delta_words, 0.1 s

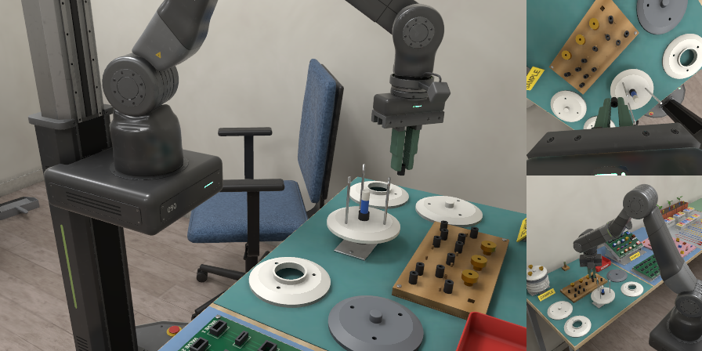R 244 315 805, 0 100 0, -96 0 -29, 12. Base. Camera 480, 0 39 92, 100 0 0

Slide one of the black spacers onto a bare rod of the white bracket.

R left 36 up 23 away 30 tipaway 0 close 4 B500500500
